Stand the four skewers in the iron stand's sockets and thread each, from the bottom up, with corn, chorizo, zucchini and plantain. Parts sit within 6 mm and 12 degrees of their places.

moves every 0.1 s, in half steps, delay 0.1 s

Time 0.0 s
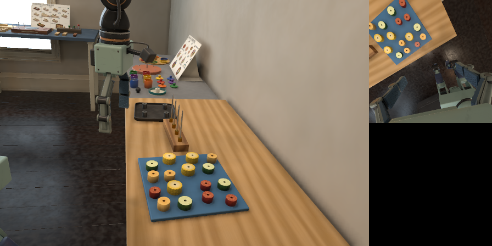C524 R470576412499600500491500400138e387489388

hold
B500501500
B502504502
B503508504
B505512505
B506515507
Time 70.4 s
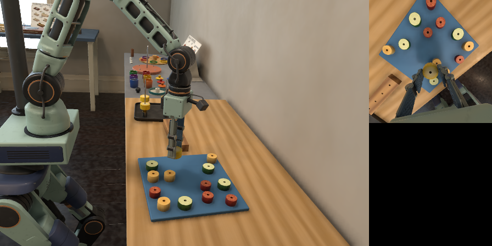C524 R507614455500600499469499405045e436495475

R489474606502486501500
R489474606502486501500
R490474604502486501500
R491474607502486501500
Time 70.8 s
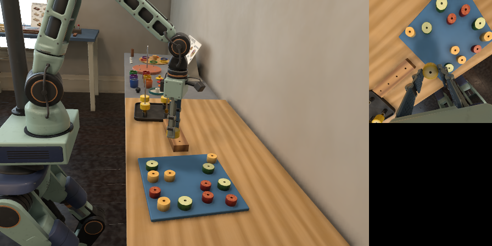C524 R505609478500600499479499402045e429493478

R490474604500486500500
R488476603500486500500
R489476606502486501500
R490476604502486501500
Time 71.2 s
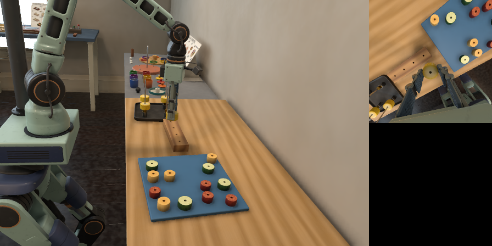C524 R502603501500600499489499401045e427492482

R490476604502486501500
R487476605500486500500
R488478603500486500500
R491476607502488501500e509512542
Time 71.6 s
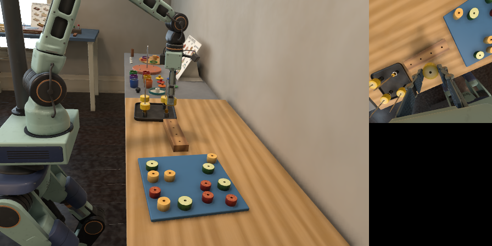C524 R500598524500600499500499400045e428494488

R490478604502488501500
R489482606502488501500
R489484606501488498500
R489492606501488498500
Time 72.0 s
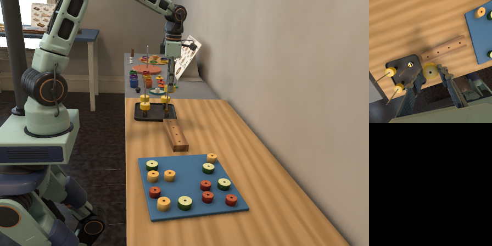C524 R498593547499600499509499400045e431497498

R490500604502490501500
R493512583
R494518557503498499500
R496512527
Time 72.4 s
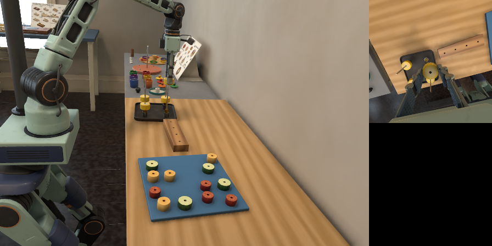C524 R496592567499600498516498401045e435504509

R498504508
R501500498500500500500
R501500498
R500502500
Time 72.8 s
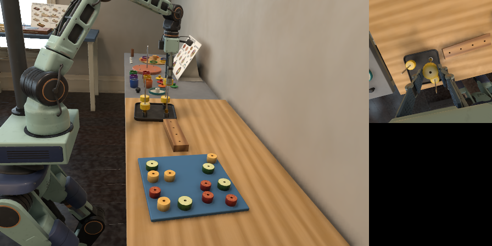C524 R495595573500600499517499401045e436505511

R500514500
R501528498
R503542499
R502550501
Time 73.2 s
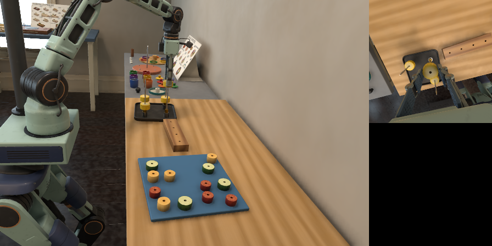C524 R495598572500600499517499401045e436505512

R500566500
R500580500
R500584500
R500578500
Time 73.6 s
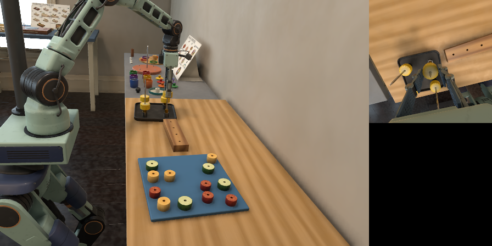C524 R495612572500600499517499401045e439508515

R500556500
R500536500
R498516499
hold
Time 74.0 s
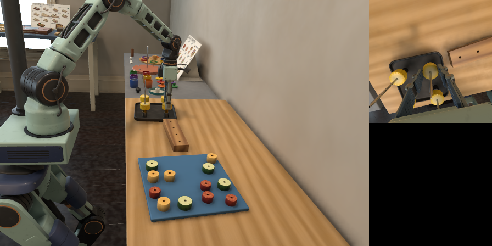C524 R495625572500600499517499401045e442512518

R498504499
hold
R498504499499500502513
hold
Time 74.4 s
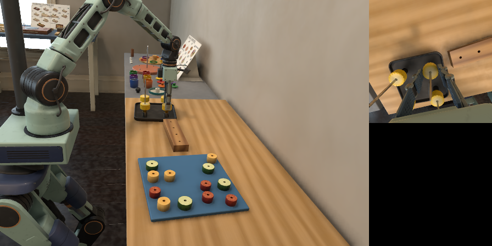C524 R495626572500600499517499401045e442512518

hold
hold
R500494500
R502470501
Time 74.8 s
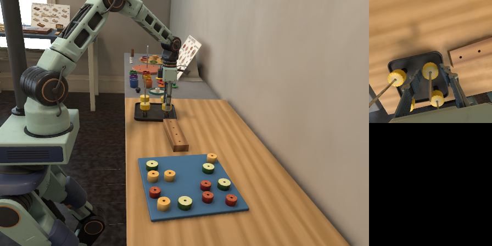C524 R495626572500600499517499401058e442512518

R502440501
R500414500
R501400498
R504396487
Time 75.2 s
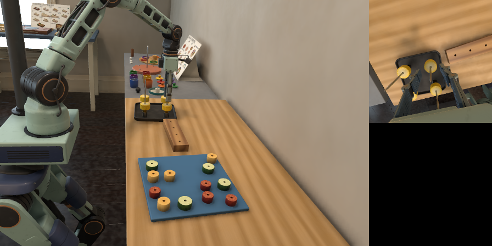C524 R495612572500600499517499401058e439509515

R512404470
R522430442
R532460416
R538488403
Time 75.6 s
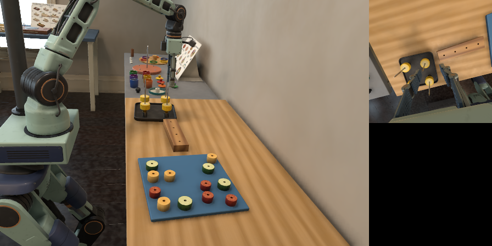C524 R499593563500600499517499401058e436503507

R539506401
R539516401
R537520400
R537520400
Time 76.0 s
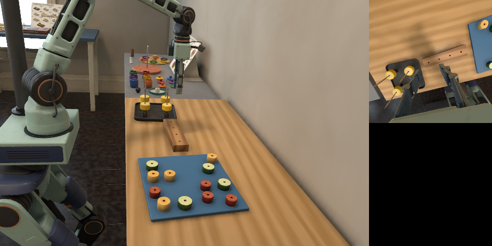C524 R507595541499600500517500401058e436499498

R538522403
R539522401
R537522400
R537522400
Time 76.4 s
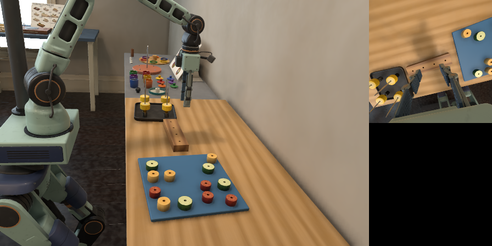C524 R515600519499600500517500401058e438498491

R538524403
R538524403
R537524400e526510484
R537522400
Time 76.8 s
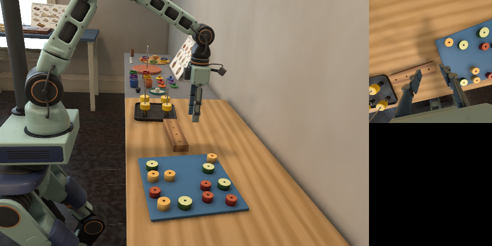C524 R523605498499600500517500401058e444499486

R536524402
R538524403
R536524402
R536522402
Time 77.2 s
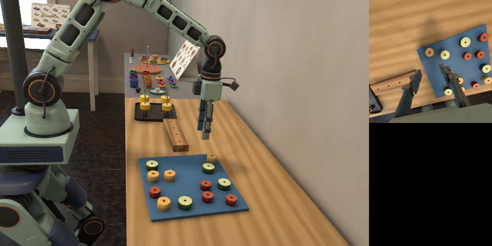C524 R532610476499600500517500401058e451503481

R536522402
R536524402
R538524403
R539522401
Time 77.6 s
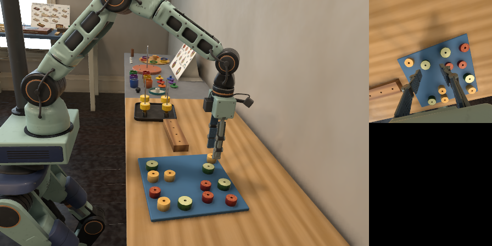C524 R540615454499600500517500401058e460509473

R536524402
R536526404
R536528408
R528528425
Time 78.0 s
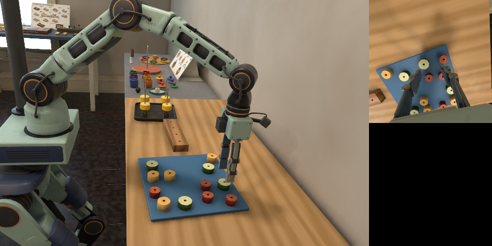C524 R547620435499600500517500401058e470519462

R520524445
R511512472
hold
hold
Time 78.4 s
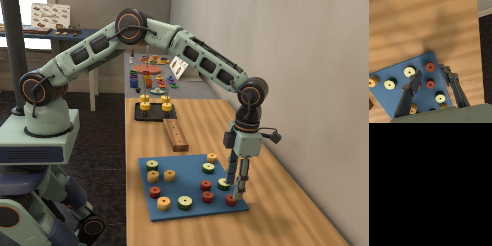C524 R552625423499600500516500401058e475527455

hold
R500524500500500500490
R500544500
R500546500
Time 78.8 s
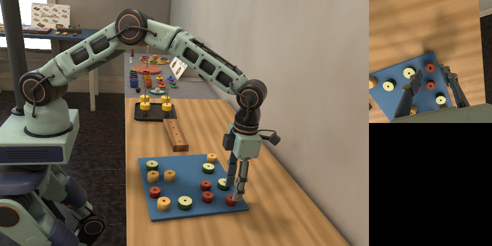C524 R551628423499600500516500401051e476527455

R500534500
R500518500
R500506500
hold
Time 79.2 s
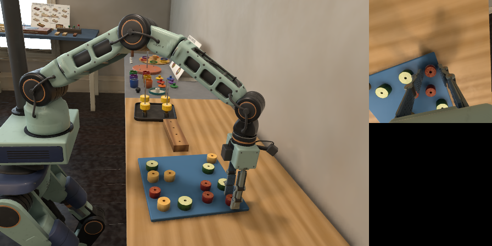C524 R552634423499600500517500401048e477530454

hold
R500498500500500500479
hold
hold
hold
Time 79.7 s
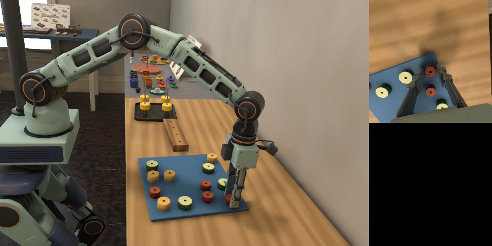C524 R551634423499600500517500401033e477530454

hold
hold
R500496500
R500472500500500500490
R497444505
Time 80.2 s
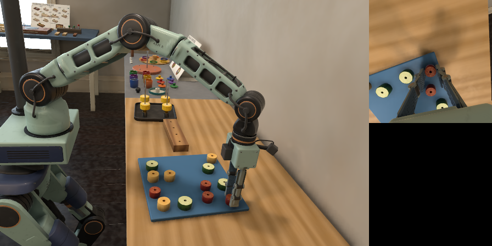C524 R551634423499600500517500401033e477530454

R485430531
R472432558
R461450581e456440554
R455470592
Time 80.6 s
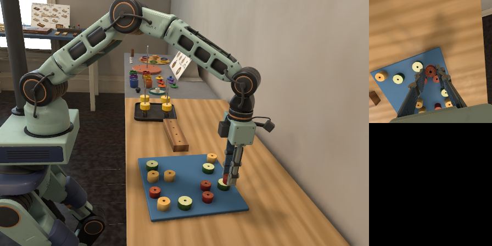C524 R547619431500600500517500401033e471520459

R454478595
R452478594
R452480594
R454480595
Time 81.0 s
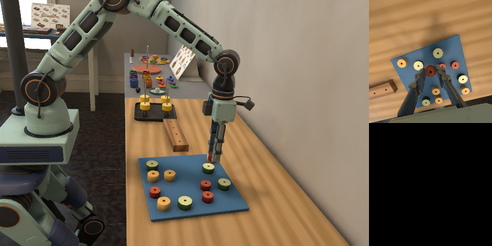C524 R537614452500600499516499401033e460509470

R453478597
R452478599
R451480596
R452480594
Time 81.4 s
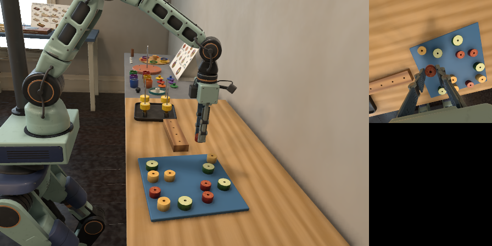C524 R527609474500600499517499401033e449501478

R454478595
R455478594
R453480597
R451480596
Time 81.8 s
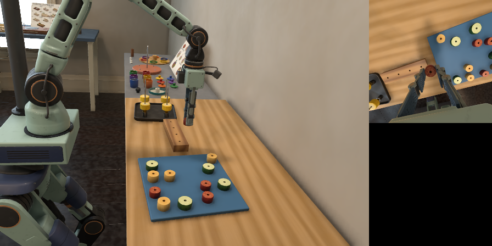C524 R516605494500600499516499401033e439497482

R451478596
R453478597
R454480595
R453480597
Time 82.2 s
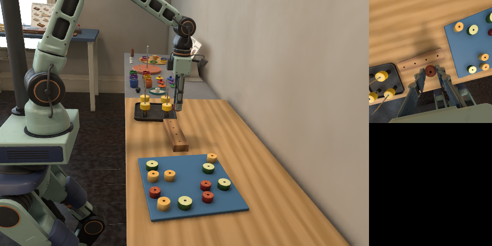C524 R507600513500600499516499401033e432494486

R452480594
R452480594
R453480597
R454484595
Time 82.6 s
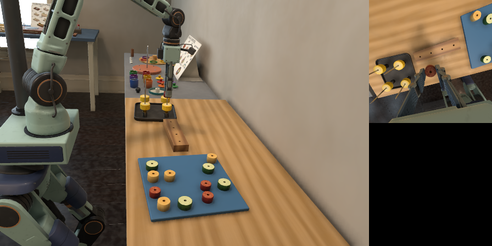C524 R496596534500600499517499401033e428494490

R454484595
R453486597
R450492598
R450496598
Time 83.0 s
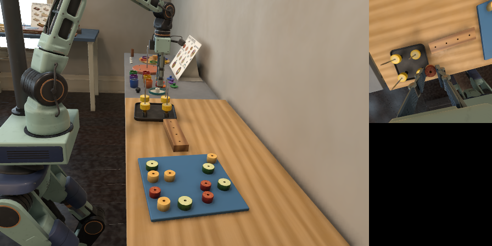C524 R485592558500600499517499401033e427496497

R450500598
R453500597e496522554
R453502597
R455504594
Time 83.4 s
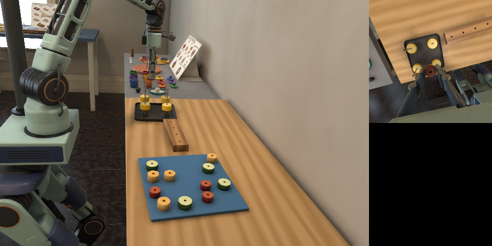C524 R476592577499600498517499401033e428500507

R463514576
R475520552
R487514527
hold
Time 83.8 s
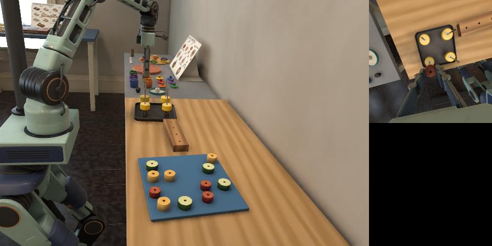C524 R467595594500600498517499401033e428506518

hold
hold
R500516500
R500534500
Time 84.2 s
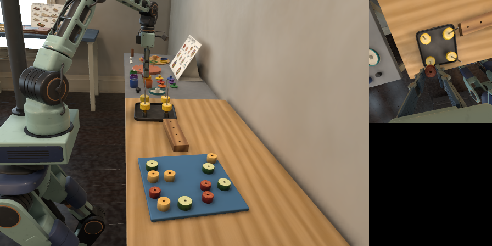C524 R467595595500600499517499401033e428506519

R500550500
R500560500
R501576498
R500582500
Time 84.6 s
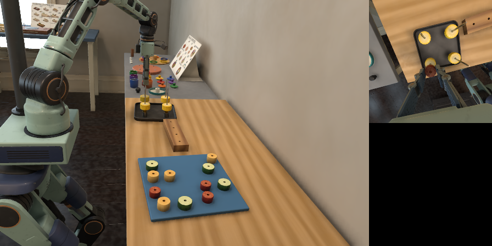C524 R467607594499600499517499401033e429508521

R500568500
R500544500
R500518500
hold
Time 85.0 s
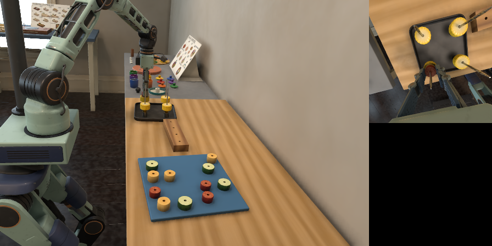C524 R467620594500600499517499401033e431512524

R500506500
hold
R500506500500500500515
hold
hold
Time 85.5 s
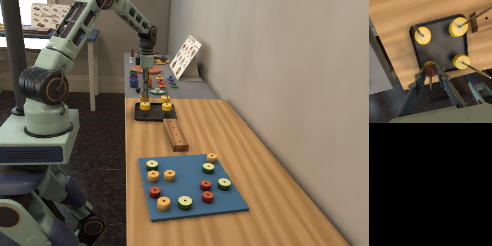C524 R467620594500600499517499401033e431512524

hold
R500492500
R500468500
R500440500
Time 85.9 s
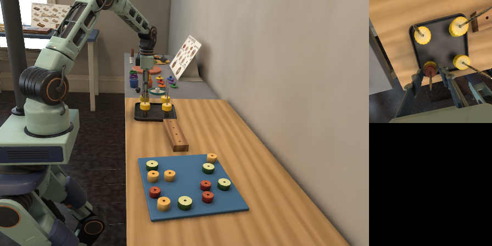C524 R467620594500600499517499401048e431512524

R500412496
R502400487
R506406461500502500500
R513428433500504500500
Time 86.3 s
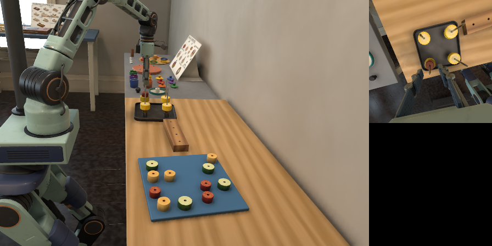C524 R467602593500600500517500401048e428506519

R518458409500506500500
R518484395497506501500
R517498391497506501500
R519500392497506501500
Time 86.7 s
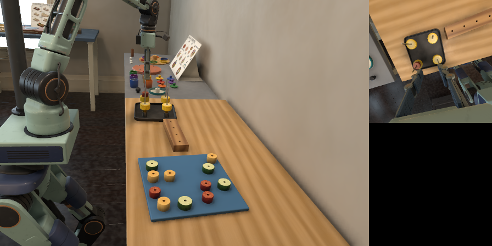C524 R470592578500600500513500401048e424497504

R520502390498506499500
R520506390498506499500
R518512393499508502500
R518520393499508502500
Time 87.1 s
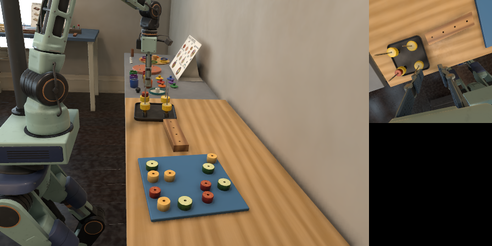C524 R474592553500600500509500400048e419492489

R519522392498508499500
R518522393498508499500
R518524395497506501500
R518526393497508501500
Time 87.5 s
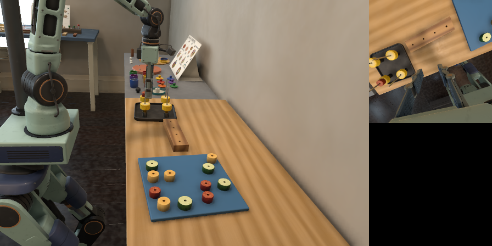C524 R478597527500600501502501400048e414489480

R518526393498508499500
R518526393498508499500
R518526393498508499500
R518526393498508499500
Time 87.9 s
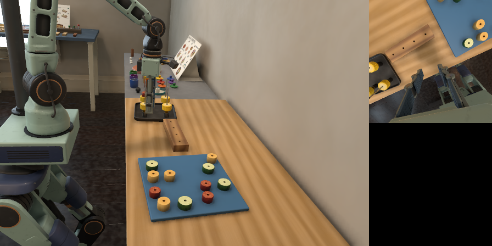C524 R482602506500600500497500400048e412489474

R518526393498508499500
R518528393497508501500
R520528394497506501500
R518526395498506499500
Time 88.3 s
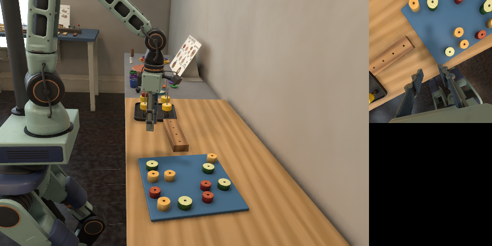C524 R485608483500600501491501400048e414489473

R518526395498508499500
R518526393498508499500
R521526392498506499500
R518528393498506499500
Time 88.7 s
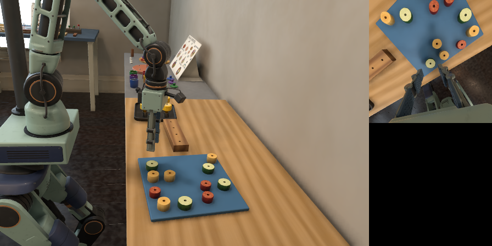C524 R489614460499600501486501401048e423490472

R518530395498506499500e563522493
R518530398
R516528417498504499500
R509526440
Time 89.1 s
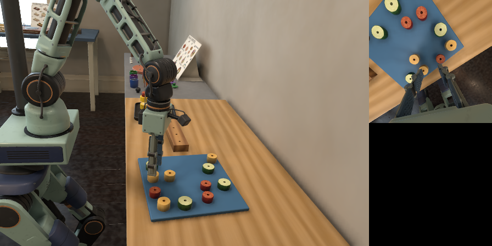C524 R494621433499600501482501402048e437495470

R504516469
hold
hold
hold
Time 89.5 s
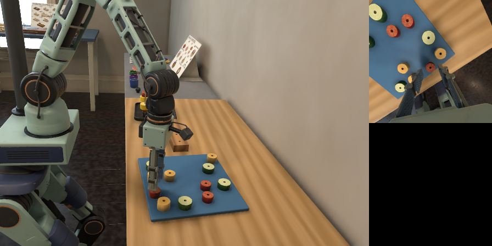C524 R495625425500600501480501402048e443498467

R500522500
R500542500
R501544498
R500534500
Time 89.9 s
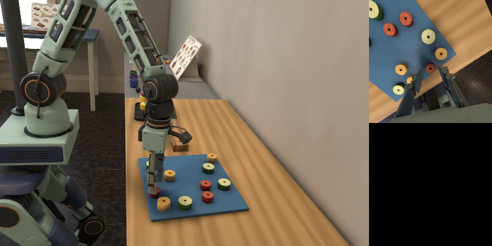C524 R495629425499600500480500402048e446499466

R500520500
hold
hold
hold
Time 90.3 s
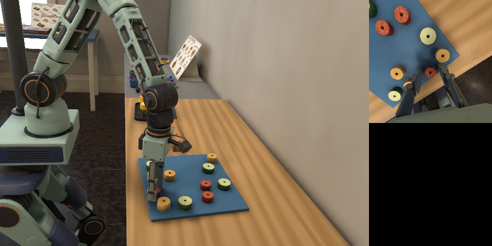C524 R495634425500600500480500402048e449501465

R499500502500500500479
hold
hold
hold
hold
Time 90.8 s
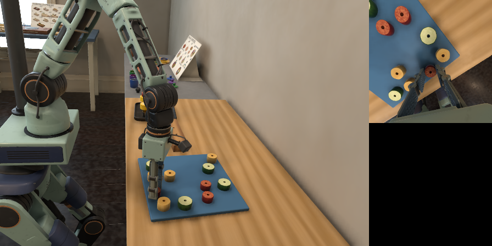C524 R495634425500600500480500402033e449501465

hold
R500482500500500500491
R500454500
R499434520
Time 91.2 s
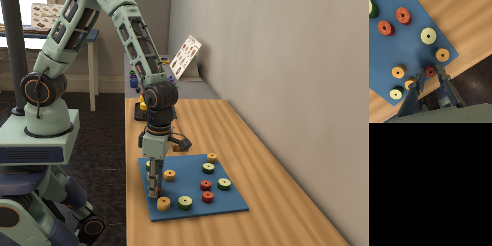C524 R495631425500600500480500402032e448500466

R497428552500496500500
R497438583499494502500
R498458601499494502500
R499472608499494502500
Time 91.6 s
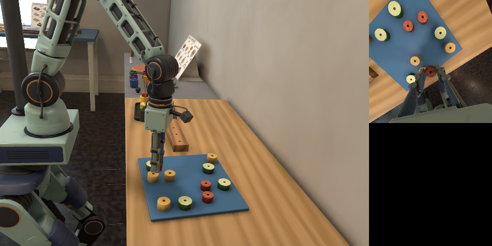C524 R495618435500600500482500402032e435494470

R498476610502494501500
R499476608502494501500
R498476610502494501500
R497476612502492501500
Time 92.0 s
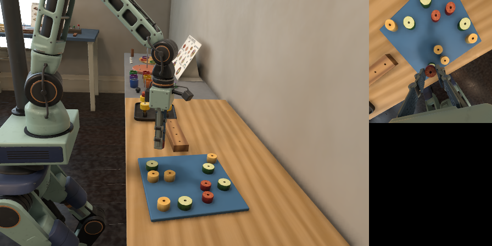C524 R495612462500600499487499401032e425491474

R498476610502492501500
R499476608502492501500
R499474608503492499500
R498474610503492499500
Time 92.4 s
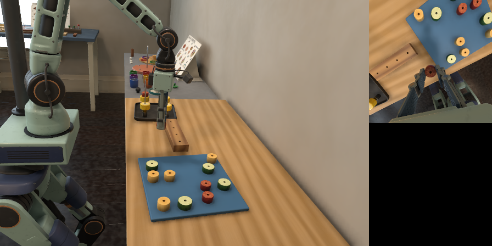C524 R494607483499600498493498400032e420490477

R498476610502492501500
R499478608502494501500
R499476608502494501500
R496476609502492501500
